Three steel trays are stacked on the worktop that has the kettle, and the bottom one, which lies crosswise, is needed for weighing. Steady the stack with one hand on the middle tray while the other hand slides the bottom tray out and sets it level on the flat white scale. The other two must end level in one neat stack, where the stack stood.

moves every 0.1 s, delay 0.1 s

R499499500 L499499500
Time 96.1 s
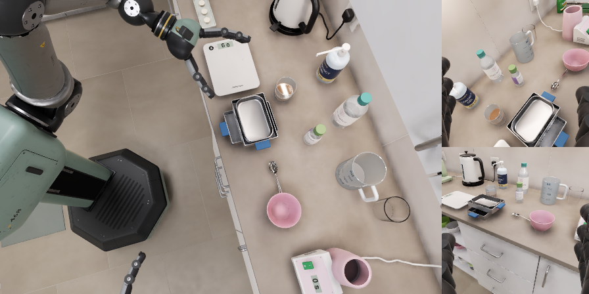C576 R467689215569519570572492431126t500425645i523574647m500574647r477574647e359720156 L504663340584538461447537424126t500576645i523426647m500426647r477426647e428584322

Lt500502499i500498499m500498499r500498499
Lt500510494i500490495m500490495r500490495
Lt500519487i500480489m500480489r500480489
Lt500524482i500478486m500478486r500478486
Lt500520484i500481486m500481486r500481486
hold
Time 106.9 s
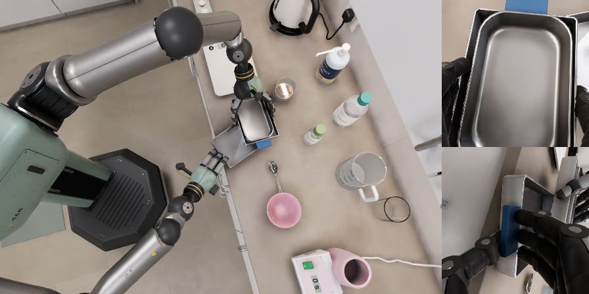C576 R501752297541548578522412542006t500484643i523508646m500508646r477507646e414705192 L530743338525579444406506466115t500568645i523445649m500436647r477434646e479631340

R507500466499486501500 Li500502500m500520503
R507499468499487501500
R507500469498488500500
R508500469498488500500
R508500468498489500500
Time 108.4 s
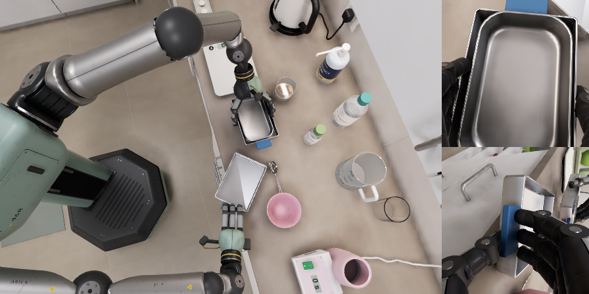C576 R511751260505547588503412547006t500484643i523508646m500508646r477507646e426688209 L530743338525579444406506466115t500568645i523445648m500436647r477434646e479631340

R497502501 L498503500
R497504501t500520491i500487495m500487495r500488495e499505504 L498507500
Rt500507497i500495498m500496498r500496498e499504502 L499509500
R497504501498500500500t500499500i500501500m500501500r500500499 L499510500
Rr500500499 L499511500
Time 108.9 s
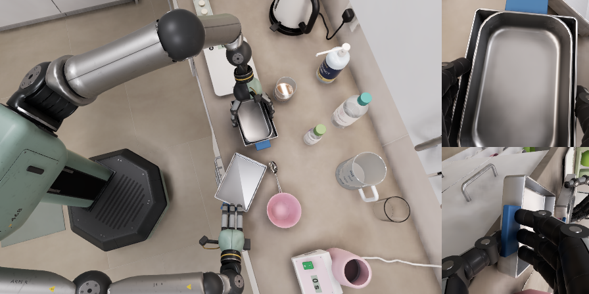C576 R511752259504548588502412548009t500483643i523510646m500510646r477510646e426689210 L529748338525579444406505466115t500568645i523445648m500436647r477434646e480635341

R497503500t500499500r500500499 L499510500t500477504
R496502493499502500500t500499500i500500499m500499500e498498486 L499509500
R495501484499504500500t500496500i500502500m500501500r500501500e496494471 L499509500t500483503i500501500m500515502r500512503
R489498476500506500500t500492500i500508499m500507499r500506499e490490450 L498505499t500494501m500505501r500504501
R481494474500508500500t500492501i500512500m500511499r500511499e481491437 Lt500500501i500499500m500499500r500500501
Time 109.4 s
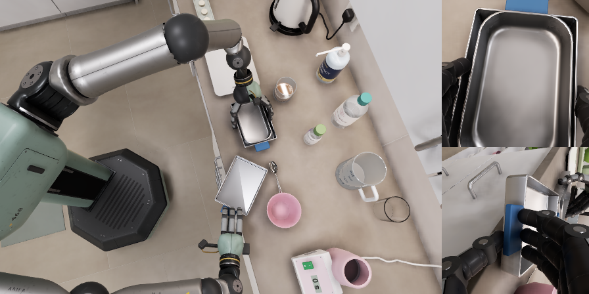C576 R510752254508548587505412548016t500480643i523514646m500514647r477513646e424686197 L530752338526579444406506466116t500569645i523446648m500436647r477433646e481638342

R474487474500511500500i500512499m500512499r500511499e470497429 Lt500500501r500499500
R470482478500511500500t500497501i500506500m500506500r500506500e461506436 Lt500500501i500498500m500499500
R467480478500512499500t500499501i500501501m500501501r500502501e455509440 Lt500500501i500498500r500501500
R465479477500512499500t500501501e451508447 Lt500502500i500496500m500498500r500499501
R468481479500511500500r500499501 Lt500505500i500487500m500495501r500497502
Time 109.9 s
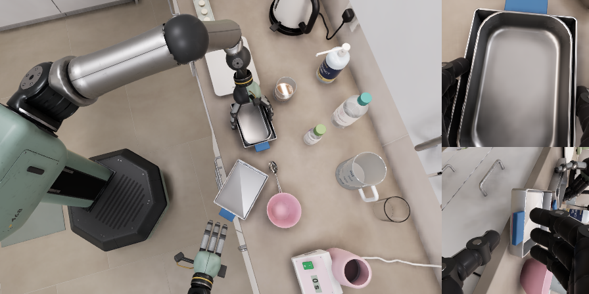C576 R495744240527549583515413547030t500475645i523523647m500523647r477523646e401688161 L530752338525579444406506466122t500572645i523444648m500433646r477429646e481639342

R475485484501509500500i500499500 Lt500508498i500478497m500489499r500491499
R485491491501505500500t500501500 Lt500509496i500475493m500489497r500489496
Lt500510495i500483493m500489495r500488493
R498499500 Lt500509494i500490494m500492494r500487491
Lt500506496i500496497r500495496
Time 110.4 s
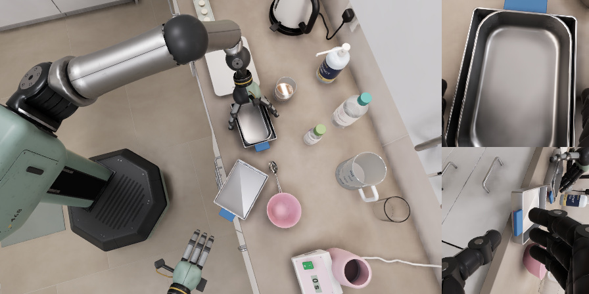C576 R488740236534549580519413545029t500476645i523522647m500522647r477522647e391689153 L530753338525579444406505466126t500584640i523416641m500417642r477411638e482639342

Lr500501499
Li500500499r500505502
hold
R499499499 L499498499
hold
hold
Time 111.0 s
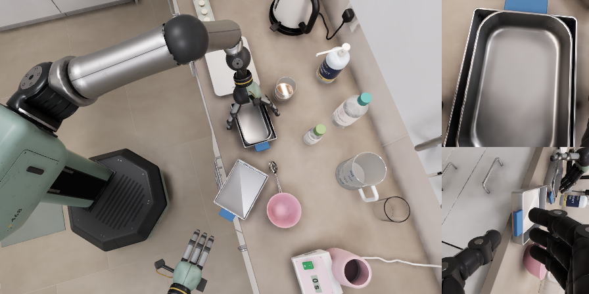C576 R488740235534549580519413545029t500476645i523522647m500522647r477522647e390689153 L530752338525579444406506466126t500587638i523415640m500415640r477415640e482639342

L499487497t500499500
L500475493
R498499499 L500467489
L500464486500502500500e491475488
L498469478500507500500
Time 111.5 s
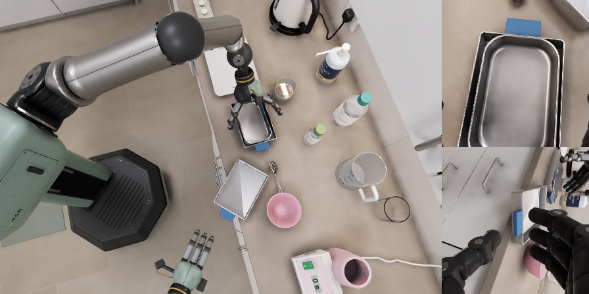C576 R488740235534548581519413545029t500476645i523522647m500522647r477522647e390689153 L530740334525579444406506466126t500586638i523415640m500415640r477415640e478629337

L495479471500512500500
L493488467500515500500
L492495467501516500500
L490497466501517500500
L490497466500517500500e502503484
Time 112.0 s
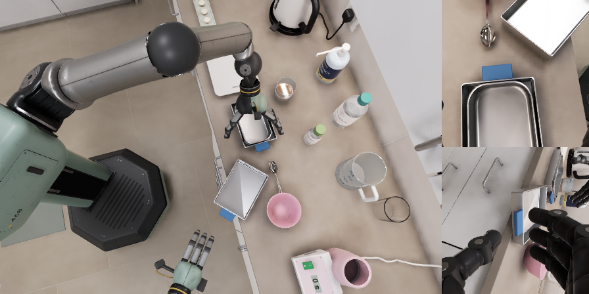C576 R488740235534549580519413545029t500476645i523522647m500522647r477522647e390689153 L527734317509579440400506493126t500586638i523415640m500415640r477415640e478626326

L490497465500517500500e502504485
L491497467500517500500
L491497466500517500500
L491496466500517500500
L492497472501514500500
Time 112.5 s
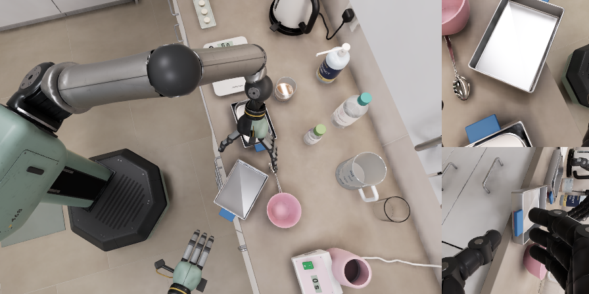C576 R488740235534549580519413545029t500476645i523522647m500522647r477522647e390689153 L522733298489580440403506525126t500586638i523415640m500415640r477415640e478628316

L494497479500510500500
L496498489500506500500
L497499497
hold
hold
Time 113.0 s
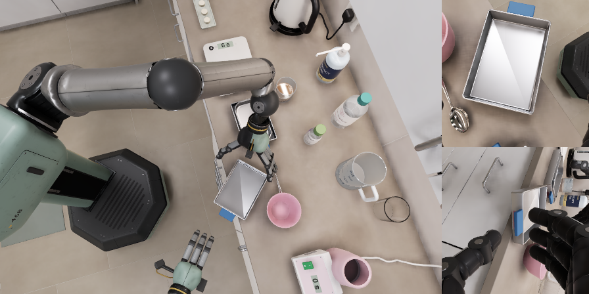C576 R488740235534549580519413545029t500476645i523522647m500522647r477522647e390689153 L520733293483580442406505535126t500586638i523415640m500415640r477415640e478629312

hold
hold
L499500500
hold
hold
L499499500
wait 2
L499507492500503500500t500499501i500502502m500502502r500502502
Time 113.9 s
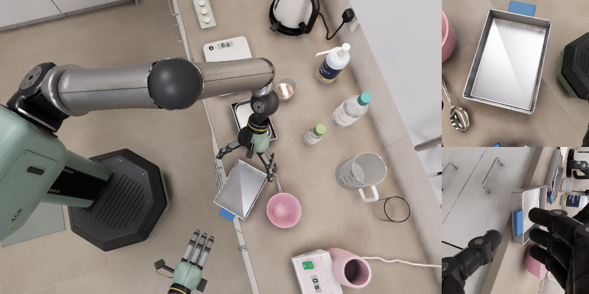C576 R488740235534549580519413545029t500476645i523522647m500522647r477522647e390689153 L521733293483580442406505535126t500586638i523415640m500415640r477415640e479629313

L500515485500506500500t500497502i500504503m500504503r500504503
L500520481500507500500e508520496
L500521480500507499500t500496502i500506503m500506503r500505503
L498520483500506499500t500497503m500505503r500505503
L496519486500504500500t500497502i500503502
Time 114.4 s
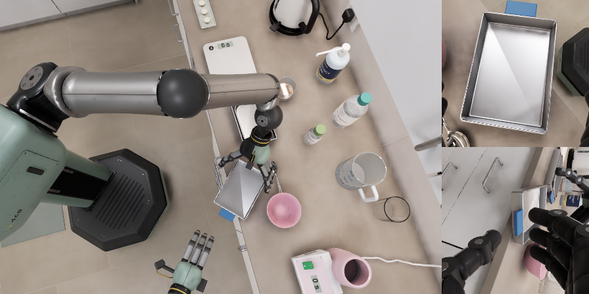C576 R488740235534549580519413545029t500476645i523522647m500522647r477522647e390689153 L521743284477580444411506546126t500583641i523421644m500421644r477420643e482639309

R498499500 L496517489t500496502
L495515491t500492504i500504502m500504502r500504502
L495514492t500499501i500501501m500501501r500501501
L495513493t500497502i500504502m500504502r500504502
L497508496t500495501i500506501m500507501r500507501
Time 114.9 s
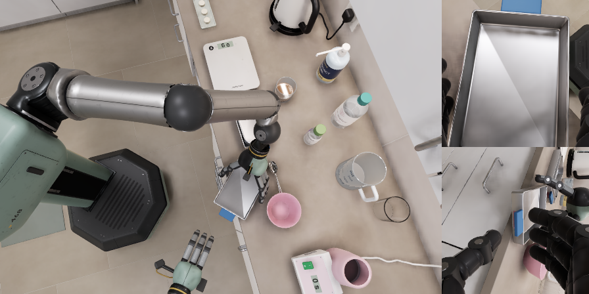C576 R488740235534549580519413545029t500476645i523522647m500522647r477522647e390689153 L519752279476580445412505547126t500578644i523424645m500424646r477424645e483645306

Lt500491501i500510501m500510501r500501500
Lt500489501i500511500m500511500
Lt500494500i500505500m500504500r500498500
Lt500499500i500504500m500499500
Lt500489504i500506502m500507502r500512504
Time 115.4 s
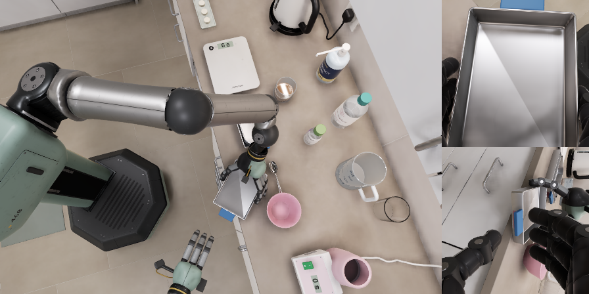C576 R488740235534549580519413545029t500476645i523522647m500522647r477522647e390689153 L519753279476580445412506547119t500570645i523435646m500433646r477424645e483645305

Lt500474505i500513503m500515503r500520505
Lt500462504i500518503m500521503r500525506
Lm500521503r500521505
Lt500464502i500516502m500524503r500520505
L498499500i500510501m500525503r500520504
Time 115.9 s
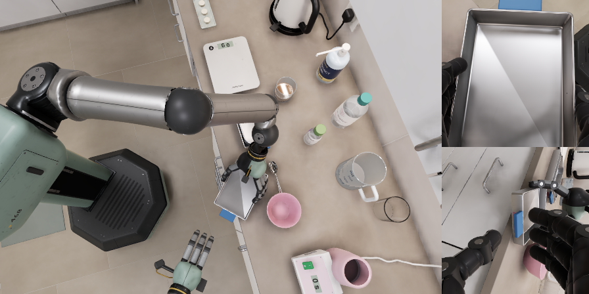C576 R488740235534549580519413545029t500476645i523522647m500522647r477522647e390689153 L519753278476580444412507547114t500566646i523442648m500434647r477430647e483645305

L498492500i500511501
L498482500
L499474500
L498471502
L499472508500498500500m500526503r500517504
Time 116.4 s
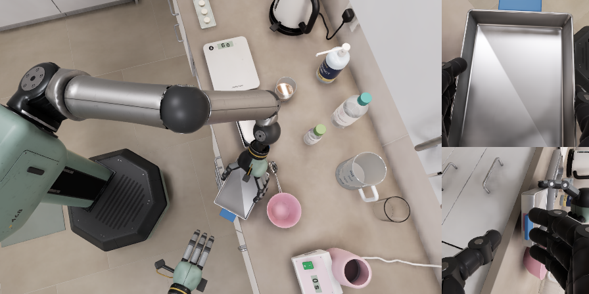C576 R488740235534549580519413545029t500476645i523522647m500522647r477522647e390689153 L519742279476580445412506546115t500566646i523442648m500434647r477432646e481639305

L501476514500495500500
L502482518500494500500e498487514
L502488519500494500500
L501493512500496500500
hold
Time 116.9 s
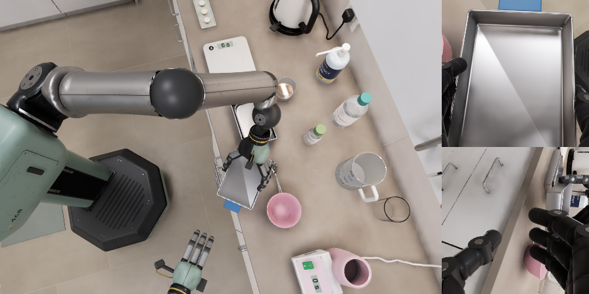C576 R488740235534549580519413545029t500476645i523522647m500522647r477522647e390689153 L521736287481580443408506538114t500566646i523442648m500434647r477432646e479631309

hold
hold
L497499512500498500500
L495499526499496500500
L494499540499493500500
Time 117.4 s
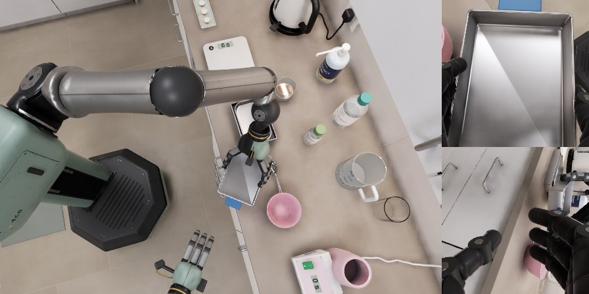C576 R488740235534548581519413545029t500476645i523522647m500522647r477522647e390689153 L520736292483580442407506535114t500566646i523442648m500434647r477432646e479631312

L493499549500491500500
L493499552500491500500e502498529
L493499553500491500500e500496537
L493499553500491500500e498497538
L492499554500491500500e499503532
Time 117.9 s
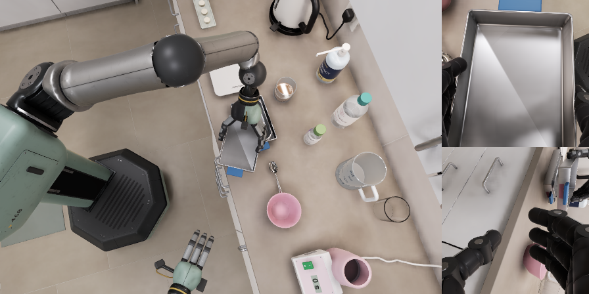C576 R488740235534549580519413545029t500476645i523522647m500522647r477522647e390689153 L517736320493579440402506519114t500566646i523442648m500434647r477432646e479629329

L493499552500491500500e501508528
L493499552501491500500
L492499552501491500500
L492499553500491500500e493505540
L493499554500491500500m500527503e487502546
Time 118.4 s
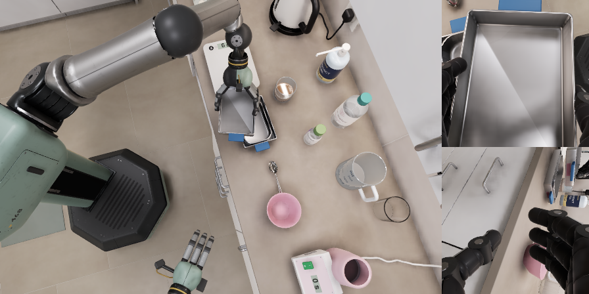C576 R488740235534549580519413545029t500476645i523522647m500522647r477522647e390689153 L514736349504580440400506502114t500566646i523442648m500434647r477432646e478632347

L493499553500490500500e483501547
L492499552500490500500e479501547
L493500550500491500500e478505545
L493504546500492500500e482512538
L494508541500492500500e487517530
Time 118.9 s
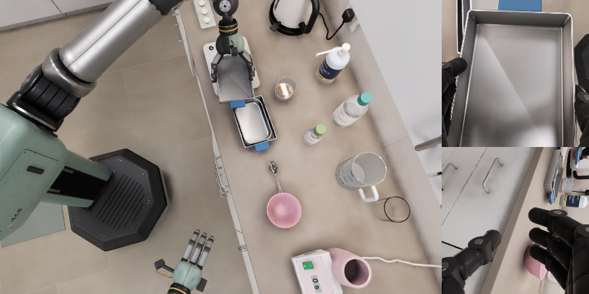C576 R488740235534549580519413545029t500476645i523522647m500522647r477522647e390689153 L511738379514579441402505483114t500566646i523442648m500434647r477432646e467634371

L496512531501493500500e491516523
L496512522501495499500
L497507511500497499500
hold
hold
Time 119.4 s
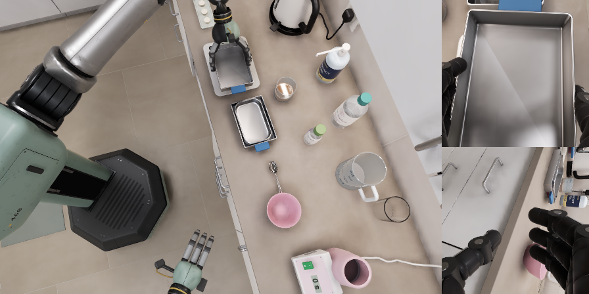C576 R488740235534549580519413545029t500476645i523522647m500522647r477522647e390689153 L510743387519579442403506477114t500566646i523442648m500434647r477432646e464640379

hold
L499504501
L500510502
L500513502
L500511501t500474503i500508501m500521503r500512504
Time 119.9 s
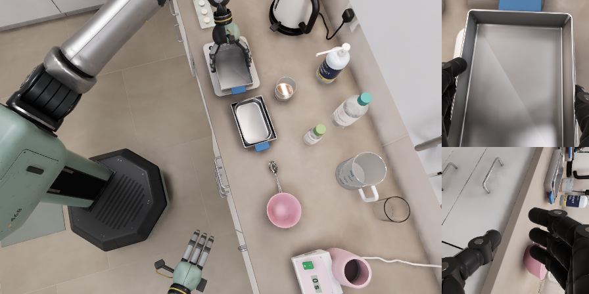C576 R488740235534549580519413545029t500476645i523522647m500522647r477522647e390689153 L511747388518579442403506477114t500566646i523442648m500434647r477432646e464643380

L499506500t500491502i500503501m500507502r500504502
Lt500501500i500499500m500499500r500500501
hold
L499500500i500498500r500501500
Lt500500501m500500501
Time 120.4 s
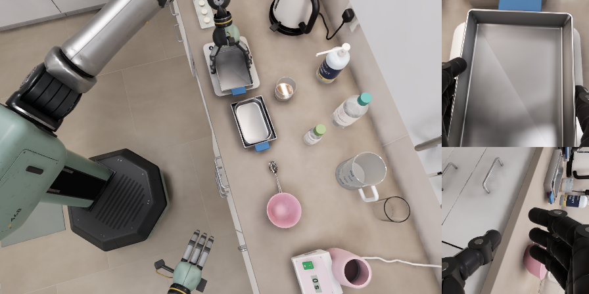C576 R488740235534549580519413545029t500476645i523522647m500522647r477522647e390689153 L511748388519579442403507477120t500569646i523442648m500432646r477428646e463644381

Lt500502501i500495501m500497501r500499501
Lt500506500i500491500m500493499r500495499
Lt500510497i500479496m500491497r500491497
Lt500514493i500474491m500490495r500488494
Lt500513492i500479491m500491495r500489494
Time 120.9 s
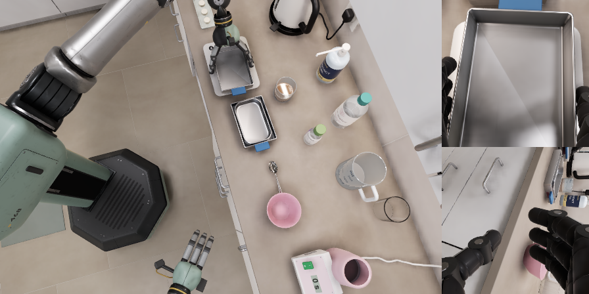C576 R488740235534549580519413545029t500476645i523522647m500522647r477522647e390689153 L511749388519579442403506477126t500578644i523423645m500422645r477420643e464645381

Lt500507496i500493496m500495497r500495497
Li500501499r500500499
Li500503501r500503501
hold
Lt500499500
